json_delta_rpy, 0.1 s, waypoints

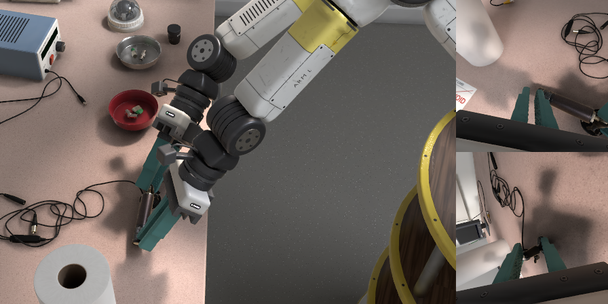R 751 223 32, 15 82 -55, -10 -54 -84, 35. L 703 333 34, 40 49 -77, 51 -82 -25, 12. Camera 404 887 996, 19 -62 -76, -94 -34 5

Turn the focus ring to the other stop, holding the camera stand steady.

{"right": {"position": {"x": -0.4, "y": -0.9, "z": -5.7}, "rotation": {"roll": -0.9, "pitch": 0.3, "yaw": -0.1}}, "left": {"position": {"x": -4.4, "y": -3.4, "z": -10.3}, "rotation": {"roll": 0.1, "pitch": -1.8, "yaw": 0.9}}}
